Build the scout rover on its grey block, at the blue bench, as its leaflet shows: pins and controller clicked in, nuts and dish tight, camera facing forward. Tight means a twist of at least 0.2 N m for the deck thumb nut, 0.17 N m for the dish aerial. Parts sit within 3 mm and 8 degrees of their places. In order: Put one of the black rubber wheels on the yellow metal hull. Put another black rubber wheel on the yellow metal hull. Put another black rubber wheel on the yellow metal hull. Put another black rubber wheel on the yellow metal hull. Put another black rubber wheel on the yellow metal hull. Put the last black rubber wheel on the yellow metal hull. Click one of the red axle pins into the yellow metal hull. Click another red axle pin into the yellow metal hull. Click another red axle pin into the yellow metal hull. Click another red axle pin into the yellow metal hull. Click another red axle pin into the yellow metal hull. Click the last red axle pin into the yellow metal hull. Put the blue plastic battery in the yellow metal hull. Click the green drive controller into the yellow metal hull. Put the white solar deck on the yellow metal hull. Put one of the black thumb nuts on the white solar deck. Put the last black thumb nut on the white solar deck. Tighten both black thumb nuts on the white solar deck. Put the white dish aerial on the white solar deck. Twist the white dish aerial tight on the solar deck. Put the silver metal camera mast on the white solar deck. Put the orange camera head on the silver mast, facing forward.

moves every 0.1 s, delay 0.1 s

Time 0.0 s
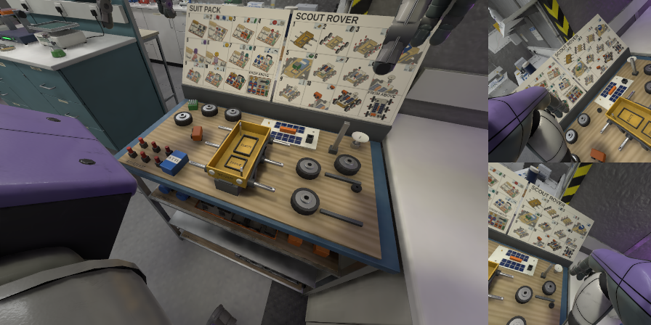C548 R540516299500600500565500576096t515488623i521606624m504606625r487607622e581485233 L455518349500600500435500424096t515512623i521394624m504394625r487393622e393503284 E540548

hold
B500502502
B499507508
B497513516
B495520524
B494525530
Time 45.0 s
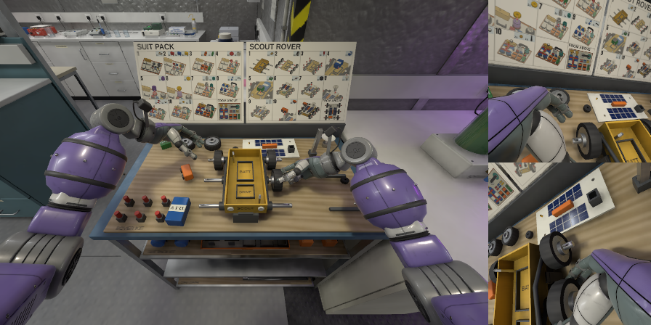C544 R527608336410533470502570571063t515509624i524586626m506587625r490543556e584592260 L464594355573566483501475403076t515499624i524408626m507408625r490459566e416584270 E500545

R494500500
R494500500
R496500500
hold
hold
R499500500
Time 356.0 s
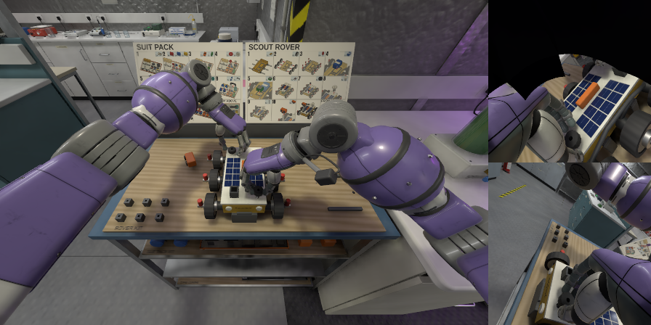C544 R510591314499600503403498526017t515530625i524563625m506562625r490543556e592574274 L492594355500600501407499536035t515478625i523428625m507428626r490460566e447551299 E500545

R500504500
R500504500
R500500500
hold
hold
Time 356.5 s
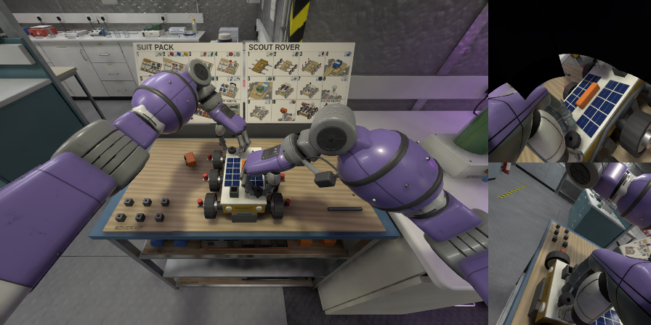C544 R510592314498600503404497526017t515531625i524563625m506562625r490543556e592575273 L492594355500600501407499536035t515478625i523428625m507428626r490460566e447551299 E500545

hold
hold
hold
R500497500
R500495499
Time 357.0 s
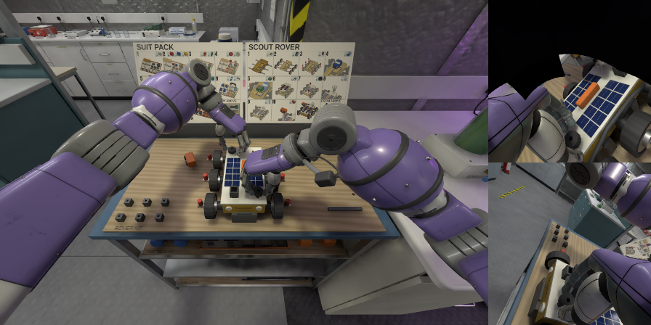C544 R510592314498600503404497526017t515530625i524563625m506562625r490543556e592575273 L492594355500600501407499536035t515478625i523428625m507428626r490460566e447551299 E500545

R499496500
hold
hold
hold
R501500499
R500501499
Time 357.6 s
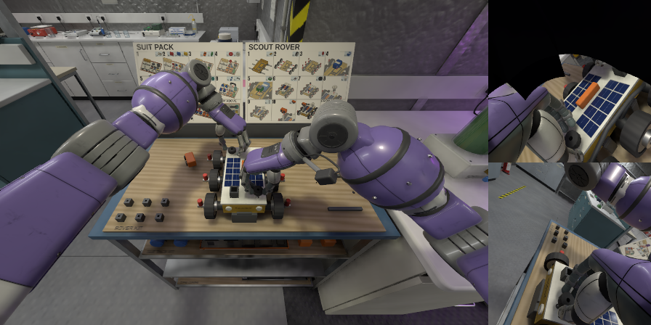C544 R510591314498600503404497526017t515530625i524563625m506562625r490543556e592574274 L492594355500600501407499536035t515478625i523428625m507428626r490460566e447551299 E500545

R500502499500501499500
R500503499
R500503499
R500503500
R500503500
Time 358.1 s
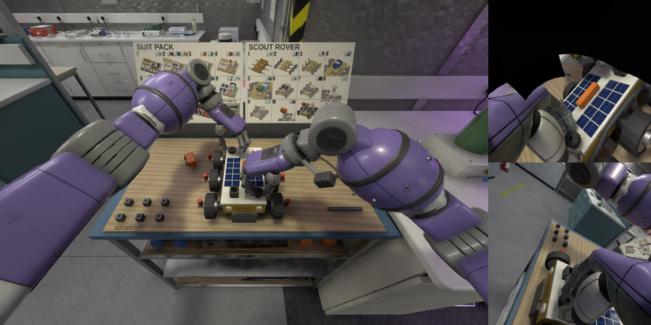C544 R510592313499600503404498527017t515530625i524563625m506562625r490543556e592575273 L492594355500600501407499536035t515478625i523428625m507428626r490460566e447551299 E500545

R500503500
R500504500
R500503500
R500502500
hold
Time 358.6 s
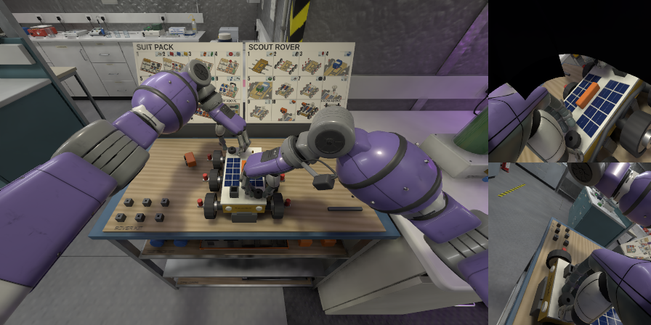C544 R510594313499600503404498527017t515530625i523563625m506562625r490543556e592575273 L492594355500600501407499536035t515478625i523428625m507428626r490460566e447551299 E500545

hold
R499501501498500499500t500514496i499495499 L500500500499497500500t500498500i500502500m500502500
R499500502497501499500 L500500500498493499500
R499500502498507499500 L499500501499484499500
R499500501499517500500t500513496m500492496 L499501501500474500500
R499501501500531500500 L499501500500461500500
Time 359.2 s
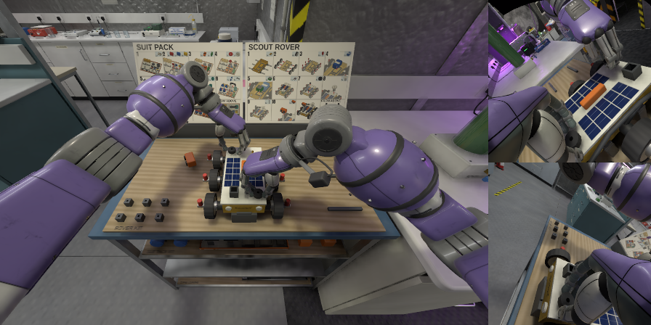C544 R510593313500600500406500533017t515530625i524563625m506562625r490543556e591575274 L492594355500600500402500520031t515476625i523430625m507430626r490460566e443554298 E500545

R500501501500542500500i499496499m500493497 L500500500500449500500
R500500500500547500500 L500500500500445500500
R500500501500549500500 L500501500500445499500
R500500501500549499500 L501500500501445499500
R499500501501547499500 L501499500501446499500
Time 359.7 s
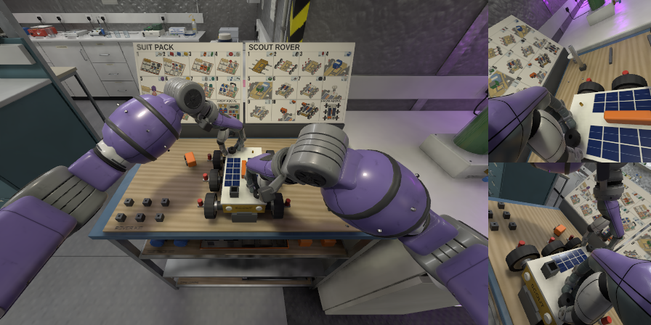C544 R510594314500600499458501591017t514530625i523562625m506562625r490543556e586580273 L491594355499600500426499433031t515476625i523430625m507430626r490460566e426566289 E500545

R499500500501540500500e473496519 L501500500500454499500
R500500500500490500500e508497498 L500500500500511500500
R501500501
R501500500500487500500
hold
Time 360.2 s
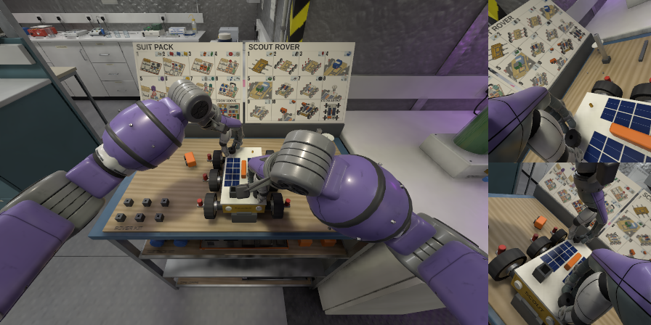C544 R510593313500600499475501597018t515530625i523562625m506562625r490543556e580582275 L491594355500600501441501419031t515476625i523430625m507430626r490460566e424568288 E500545

hold
R499501501500499499500t500509498i499497499m500495498 L500500501499501500500t500495500i500503500m500504500
R498501501501495499500t500503500i500499500m500499500 L501500502499502500500t500494500i500509500m500510500
R499501501501484500500t500499500i500501500m500501500 L501500501499508500500t500494500i500511500m500506500
R499501501500470500500t500499500i500502500m500502500 L500501501500516500500t500499500i500505500m500506500
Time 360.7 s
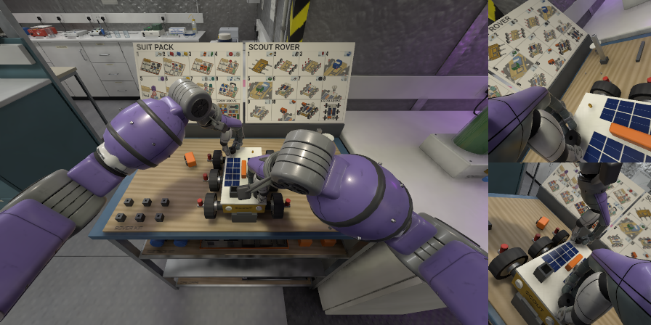C544 R510593314501600500469500595019t514528625i523562625m506562625r490543556e580582275 L492594356500600500439500421022t515473625i523435626m507436626r490460566e425567288 E500545

R499501500499457500500t500499499i500503500m500503500 L500501500500526500500t500497499i500501500m500502499
R500500500500448500500t500499499i500503500m500503500 L499501500500535500500t500492498i500502499m500504499r500500499
R501500501500445501500t499496499i500506500m500506500r500499502 L500500500500538500500t500488497i499505498m499505498r500500497
R501499501500447501500r500499505 L500500500500537500500t500487496i499507497m499506497
R500498501500459502500t500498500r500499505 L500500500500529500500i499506498r500500497
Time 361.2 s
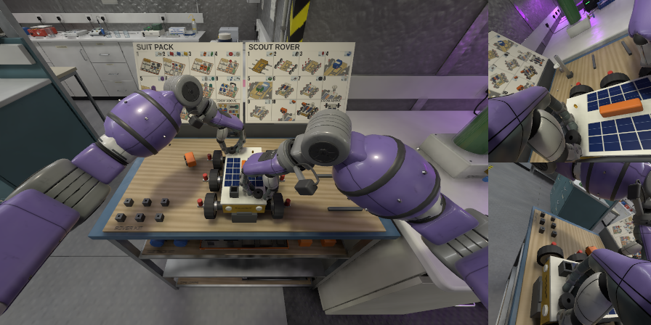C544 R510594314502600500408501540028t515524624i523568625m506567625r490542557e591575273 L492594355499600500406499465018t516471625i524437625m506438626r490460564e427564290 E500545

R499499500500473501500r500499505 L500500500500519500500t500487496i499506498m500506497r500500497
R500500500499480500500r500499505 L500499500500514500500t500487497
R500500500499482500500t500501500r500499504 L500499500500513500500m500506498r500500497
R500500500500482500500r500499503 L500499500500512500500
R500500500500479500500 L500499500500514500500r500499497
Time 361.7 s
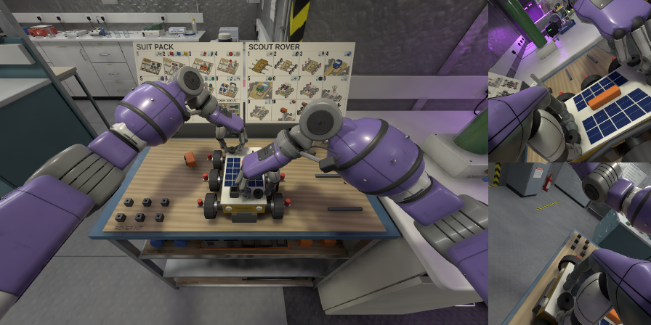C544 R510594314501600500400501497031t515523624i523570625m506570625r490541564e589572278 L492594355500600500400500496018t516471625i524438625m506439625r490459560e434559294 E500545

R500500500500467500500 L500500500500523500500
R500500500500456500500 L500500501500530501500
R500500500500454500500 L500500500500523501500t499488497r500499498
R500500500500459500500m501500500e476480521 L500500500501510500500
R499500500500464499500e483472520
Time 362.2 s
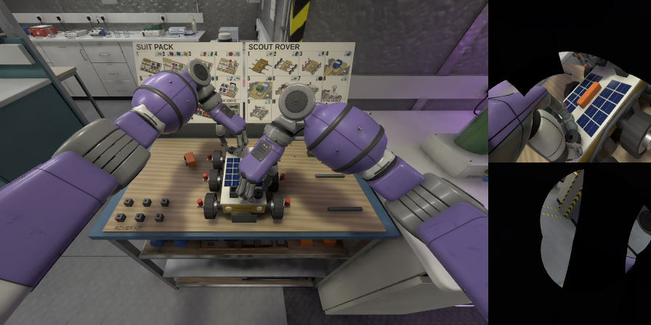C544 R509594313500600500426500433031t515524624i523570625m506570625r490540566e578568286 L492594355500600500406500535018t516470625i524437625m506439625r490458556e447551299 E500545

R499499500500466499500e485468519 L500500500500500500500
R500500500500479500500 Lt497488496i499507498r500499500
R501499501500491500500
R501500500
R500500500
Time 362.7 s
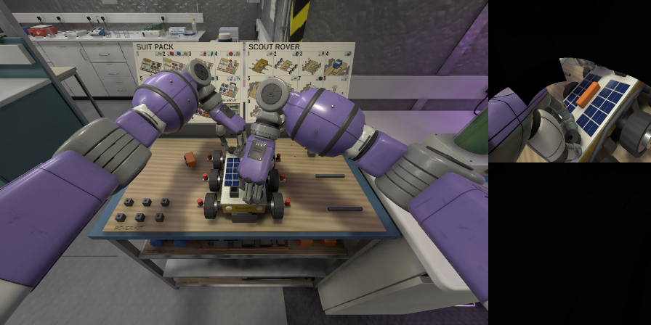C544 R510593314500600500458500409031t515524624i523570625m507569625r490540566e572558293 L492594355500600500406500535018t515471624i524438625m506439625r490457556e448550299 E500545

Rt500502500i500498500m500498500 Lt499490498i499505499m500505499
R500500500t500507500i500492500m500492500e503495500 Lt499496499i500502499m500502499
R501500499500502500500t500504500i500496500m500497500e506492500 L500500500500499500500t500501500i500499500m500499500
R501500499500508500500t500505499m499498499r500500499e511492498 L500500500500494500500t500501500i500499500
R501500499500516500500t500499500i500499500m500497500r500500501 L500500500500486500500t500502500i500498500m500498500
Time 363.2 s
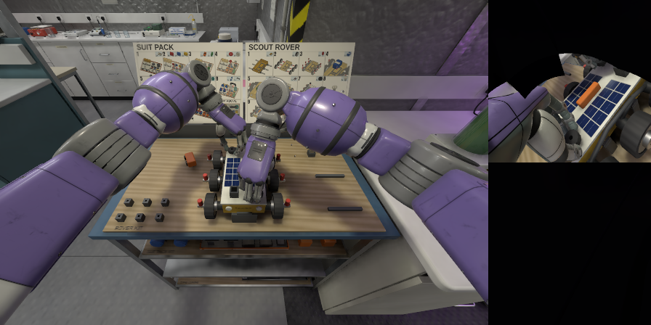C544 R510594313500600500456500410022t515528624i523565626m507565625r490540566e573556293 L492594356500600500406500534020t515472625i524437625m506438626r490457556e447551299 E500545

R500500500500529500500m500496500 L500500500500475500500t500502500i500498500m500498500
R500500500500541500500r500500501 L500500500500465500500t500505500i500495500m500494500r500501501
R501500500500546500500t501501500i500499500m500500499 L500500499500461500500t500504500m500494500r500502505
R501500500500548501500t501507499i500497499m500498499r500500499 L500500499500460500500t500502500r500501505
R501500500500549501500t501511497i500495498m499496498r500500497 L500500500500459499500i499498500r500501505
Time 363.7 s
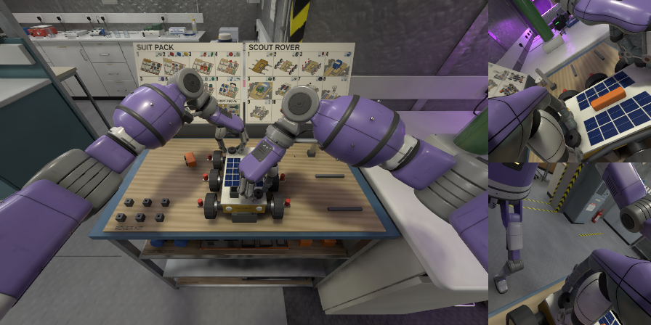C544 R510594313501600500411501455022t515527624i523564626m507564625r490540566e586558287 L492594356499600500402499479031t515477625i524431625m506431626r490458559e433561293 E500545

R500500500501548501500t501511497i499494498m499494498 L501500500500459499500r500501505e481509489
R500500500501549500500m499493498r500500497 L500500500500458500500r500501505
R500499500500548501500t502510498r500500497 L500500499500459500500m501500500
R500499500500548501500m500495498r500500497 L500500500500459499500
R500500500500547500500r500500497 L501500500500460499500
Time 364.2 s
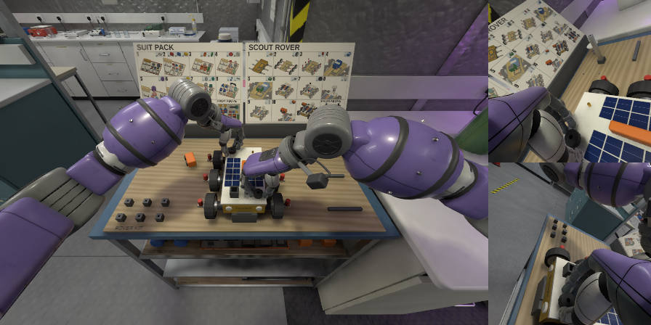C544 R510594313501600500409501541018t515530624i524563625m506562625r490540562e599559277 L491594356499600500443499418032t515477625i523430625m506430626r490459565e425567288 E500545

R499500500500548500500 L501500500500459500500
R499499500500549500500r500501497 L500500500500458500500
R500499500500548500500e472509518 L500501500500460501500
R500500500500549500500 L500501500499459501500
R499500500500549500500r500501498e459504524 L501500500499458501500e531491512
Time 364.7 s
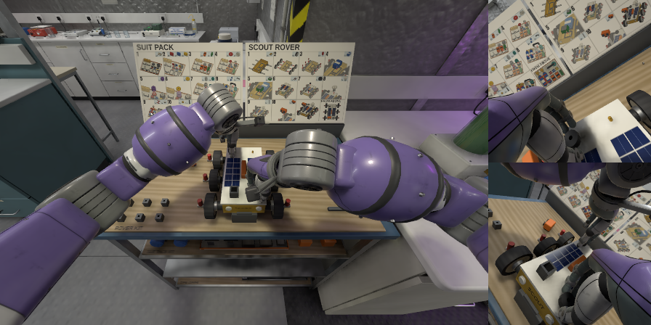C544 R510594313500600499473501596018t514530624i524563625m506562625r490541558e592564280 L492594355500600500514500401032t515477625i523430625m507431626r490459566e434570290 E500545

R499499500500546499500e460488527 L501500500499460500500e525480514
R500499500501531498500e474483520 L500500500500474501500
Rr500501499
L500500499
L500500500500500500500
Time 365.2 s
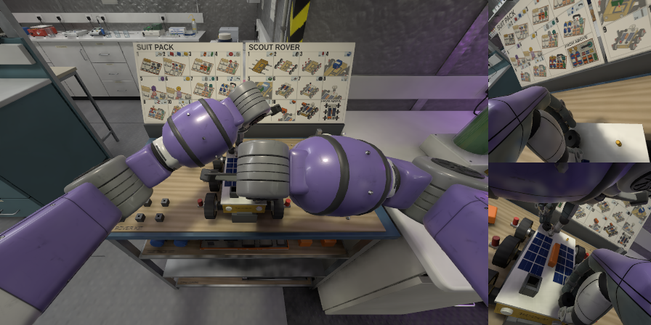C544 R510594313500600500526500597018t514530624i523563625m506562625r490542556e577561290 L492594356500600500557500417032t515477625i523430625m507431626r490459566e445565294 E500545

hold
L500500500
Rt502508498i499496499m500496499 Lt500497500i500502500m500503500
Rt501503499i500498499m500498499 Lt500491500i500508500m500506500e497495502
R500500500499499500500t500499500i500501500m500501500e503493502 L500500500500501500500t500494500i500511500
R500500500499491500500t500499500i500501500e510490500 L500500500500507500500t500494500i500505500m500506500
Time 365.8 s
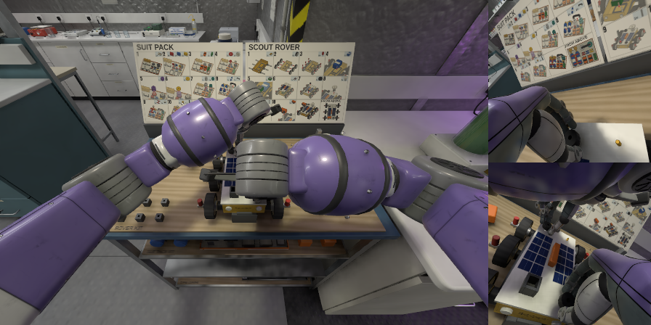C544 R510594313500600500526500597019t514529624i524563625m506563625r490543555e577561290 L492594355500600500556500417023t515472625i524434626m507434626r490459566e444564294 E500545

R500500500500482500500t500498500i500502500m500502500 L500500500500516500500t500498500
R500500500500467500500t500498500i500503500m500503500 L500501500499529500500t500493498i500502499m500502499e473498496
R500500500500454500500t500496500i500504500m500506500r500500501 L500501500499540500500t500489497i499505499m499504498r500500497
R500500500500447501500i500504500r500499505 L500500500500545500500
R500500500499446501500r500498507e538484477 L500500500500546499500t500489497i499505499m500504498r500500497
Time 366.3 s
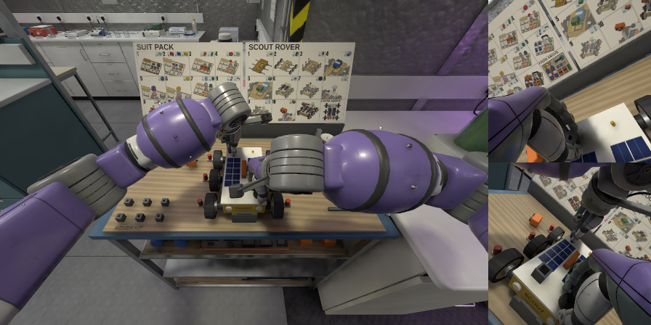C544 R510594313501600500471501596028t514525624i524567625m506568625r490543556e589555286 L492594355499600499512499401019t516471625i524437626m506437626r490459564e434563293 E500545

R501500500499446501500t501499500r500497507 L500500500500545499500t500488497i499505498r500500497
R501499501500449501500m501500500r500499505 L499500501500543499500t499488496m500505498
R501500501500450501500r500500504 L500500501500543499500r500500497
R500500501500450501500 L500500501500543499500r500499497
R499500501499450501500 L500500501500543499500
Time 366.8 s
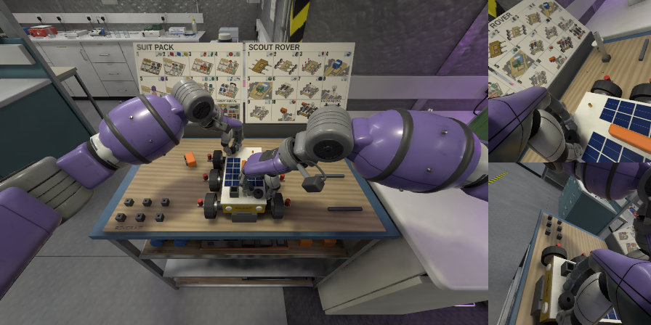C544 R510594313502600501405502533031t515524624i524569625m507570625r490540565e601549278 L492594355499600499437499422018t516470624i523438625m506437625r490459560e422561289 E500545

R499500500499447501500 L500499501500545499500r500499497
R500500500499446500500 L500499501500546499500
R500500500499446500500 L500499501500546500500
R500500500499447500500e460498524 L500499501500545500500r500499499
R500500500500449500500e459491523 L501500501499543500500
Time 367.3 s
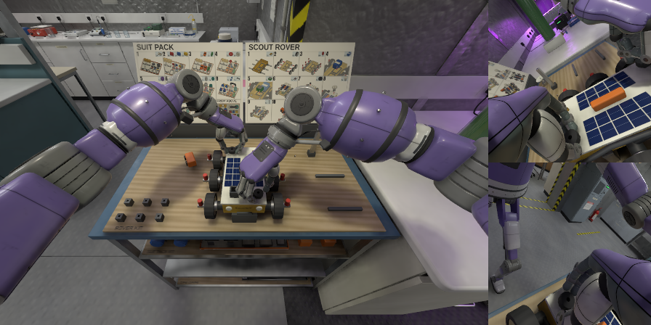C544 R510594313500600501419500441031t515524624i524569625m507570625r490541566e589550287 L492594355499600500400499494018t516470624i523437625m506437625r490458556e429557294 E500545

R500500500500457499500 L501499501499536500500
R500500500500474499500 L501499500500522500500t497489497i499506498
hold
hold
hold
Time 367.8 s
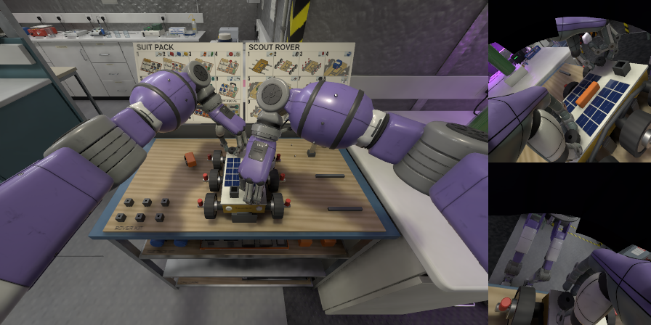C544 R510594314499600500458500409031t515524624i524569625m507570625r490541566e575548295 L492594355500600500406500535018t517470624i523437625m506437625r490457556e446549299 E500545

Rt500504500i500497500m500496500 Lt498492498i500504499m500503499
R500500500500502499500t500509500i500492500m500491500 L501499501500499501500t500498500i500501500m500501500
R500500500500508500500t500502500i500500501m500499500 L501500501500493501500t500501500i500499500m500499500e489501499
R501500500500517500500t500506499i500498500m500498499r500500499e516499494 L501500501500485500500t500501500i499498500m500498500
R500501500500530500500t501510497i499497498m499497498r500500497 L500500500500474500500t499502500i499498500m500497500
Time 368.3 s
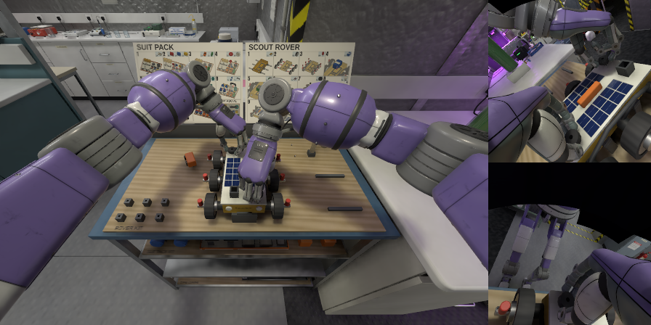C544 R510594314500600501450501413023t515528625i524566626m507565625r490541566e576548294 L492594356499600501404499529021t517472625i524436625m506437625r490457556e444549299 E500545

R500500500500542500500i499495498 L500500500499464500500t500502500i500498500m500497500
R500500499500547501500t502510498r500500497e538499480 L500500499500460500500t500504500i500496500m500496500
R500499499500548501500r500500497 L500500499500459499500
R500499499500548501500i500496499m500497499 L500500499500460499500m500497500
R500500499500548501500r500500497 L500500499500459499500t499500500r500502505
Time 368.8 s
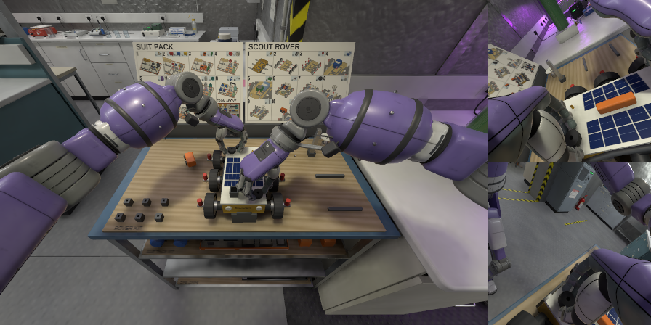C544 R510594314501600501404501473019t514530624i523565625m506563624r490541561e592547286 L492594356499600500407499463030t517476625i523431625m506432625r490457556e425556293 E500545

R500500499500547501500t502510497r500501497 L500500499500459499500i500499500r500501505
R499499499500546501500 L500500499500461500500r500501505
R499500499500547500500t502510497i499495499m500496499r500501497 L500500500500460500500t499500500r500501505
R499500499500547500500 L500500501500460500500m501500500r500501505e510501504
R498499500501548500500r500501498 L500500501500459500500
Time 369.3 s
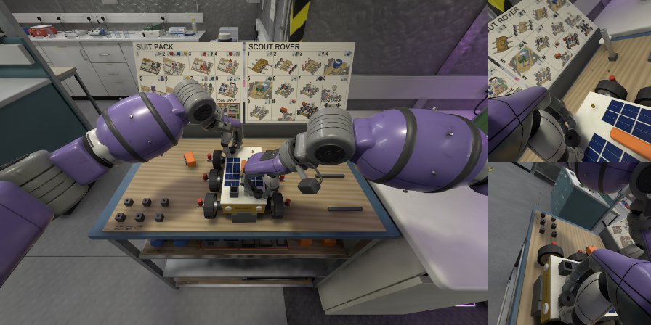C544 R510594313501600499417502556018t513531624i524564625m506564624r490542557e602546278 L492594355500600499456499410031t515476625i523430625m506430625r490459563e420558290 E500545

R498499500501548500500 L501499500500459500500
R498499501501550500500e471510521 L501500500500458500500r500500501
R499499501501549500500 L500500500500459500500
R499499501501549500500e457509524 L499500500500458501500e535499510
R499499501501546499500e457494525 L499501500499461501500
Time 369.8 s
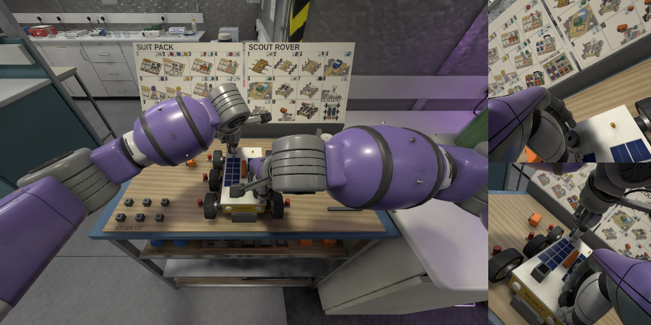C544 R510594313500600499490501600018t513530624i524564625m506563625r490543556e591551286 L492594356501600500529500404031t515476625i523430625m507431625r490460566e432560294 E500545

R499499501501531499500 L500500500499474501500
Re486494507
Rt504511497r500501500 L500500499500498501500
hold
hold
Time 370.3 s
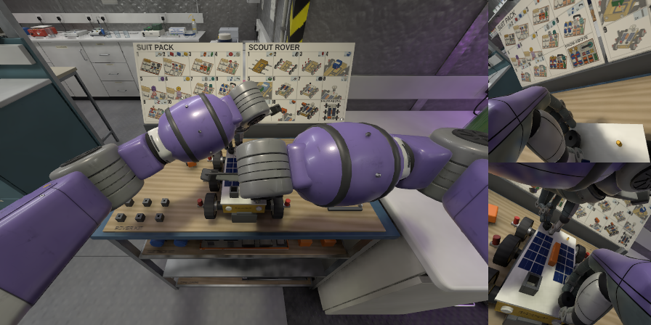C544 R510594313500600500526501597018t513530624i524564625m506563625r490543556e579549293 L492594356500600500557500418031t515476625i523430625m507431625r490460566e442560296 E500545

Rt503509498i499497500m500497499e498495502 Lt500497500i500502500m500502500
R499500501500499499500t501503500i500499500m500499500e500489503 L500500501499502500500t500494500i500508500m500508500
R499500501500491499500t500499500i500501500m500501500e508485500 L500500500500508500500i500511500m500510500
R500500501500480500500t500499500 L500500500500517499500t500495500i500505500m500505500
R500500501500465500500t500499500i500502500m500502500 L500501500499530499500t500498499m500501499
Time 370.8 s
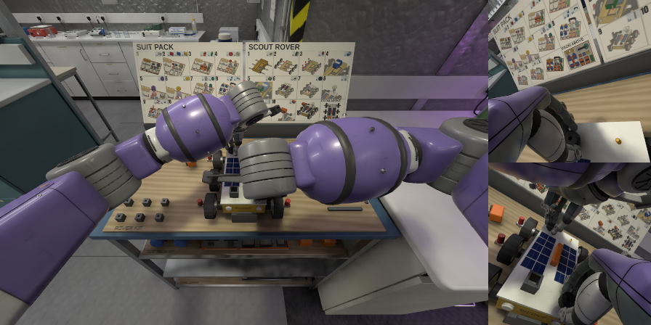C544 R510594313500600500517500599021t513528624i523564625m506564625r490544556e580545293 L492594356500600500550500413020t515472625i524437626m507436626r490460566e441559296 E500545

R500500500500453500500t500498500i500503500m500503500 L500501500500540500500t500494498i500502499m499502498r500500499
R501500500500447500500t500497500i500503500m500504500 L500501500500545500500t500490497i499504498m499505498r500500497e464496490
R501499500500446500500 L500500500500545500500t500488497i499505498m500506498
R501499501500448501500t501498500m500502500r500498504 L500499500500544499500t499489497r500500497
R501500501499452501500i500501500m500502500r500499505 L499500500500541499500r500500497
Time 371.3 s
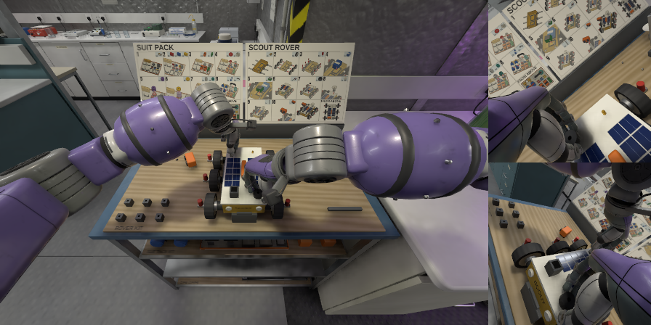C544 R510594313502600500435501576028t513525624i523568625m506568625r490544556e598541282 L492594355499600499478499403018t516470624i523438625m506437625r490460563e425559292 E500545

R501500501500455501500t501499500i500502500r500499505 L499499501500538499500
R500499501500456501500t501499500r500499505 L500499501500537499500r500500497
R500499502500455501500r500499504 L500499501500538499500
R499500501499451500500r500498504 L500500501500542499500t498490497r500499497
R499500500499448500500 L500500501500545500500
